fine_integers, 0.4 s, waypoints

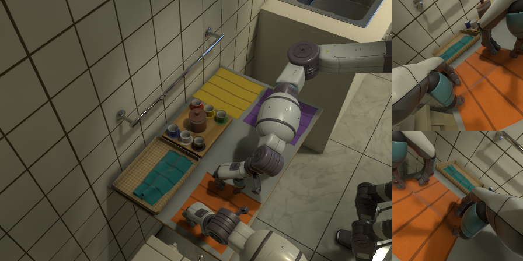R 675 277 27, 0 0 -100, 100 -5 0, 33, tips 22 31 153, 30 83 154, 6 86 154. L 719 458 28, 1 -1 -100, -91 42 -1, 35, tips 21 -30 154, 30 -85 155, 6 -87 154. Base. Camera 507 987 1278, 24 -58 -78, -94 -35 -2
67519,27683,2728,22713,21631,13,3294,2168,3116,15309,2958,8346,15445,624,8553,15431,71910,45843,2840,-16877,26427,-191,3523,2148,-3040,15356,2971,-8548,15461,606,-8659,15409,0,0,0

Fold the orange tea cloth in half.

67544,27683,2152,22712,21637,23,3298,2162,3121,15307,2958,8446,15445,623,8497,15402,71922,45836,2244,-16877,26424,-183,3263,2148,-3140,15356,2971,-8448,15461,608,-8447,15407,-1,-5,1
